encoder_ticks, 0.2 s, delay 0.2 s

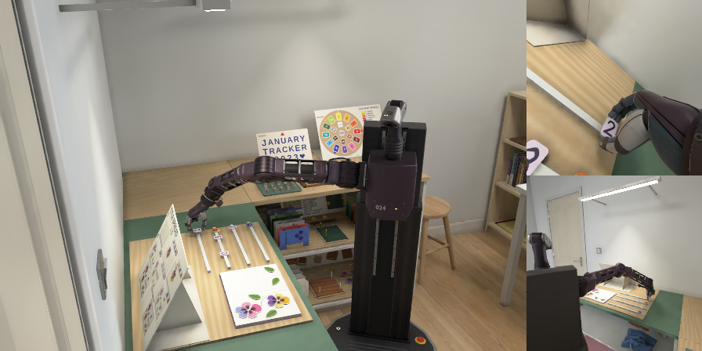R joints 119 70 111 56 -84 -46 -80, 149 -765 842, 6 1 -100, 50 -87 2, 31, tips 13 17 105, 20 61 105, 5 61 105, -9 34 53, -18 33 48. Torso joints 594. Base. Camera 1783 -24 1819, -89 -24 -39, -25 97 -3
3400,2840,3306,2682,1095,1530,1135,31,13,17,105,20,61,105,5,61,105,-9,34,53,-18,33,48,594,0,0,2048

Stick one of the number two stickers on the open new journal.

3431,2718,3286,2834,1150,1573,1125,17,13,20,105,19,60,105,5,60,105,-9,34,52,-17,33,48,593,0,0,2048
